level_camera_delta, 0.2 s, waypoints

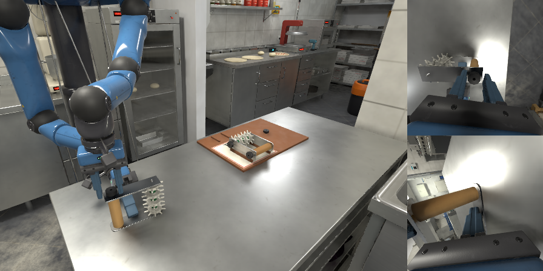R -198 491 495, 46 52 -72, -28 86 44, 0. L -231 385 464, 0 100 0, -92 0 -38, 37. Base. Camera 509, 0 45 89, 100 -1 0

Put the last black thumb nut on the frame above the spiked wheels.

R500512500503500502501 L502499499500500500500 B500500500
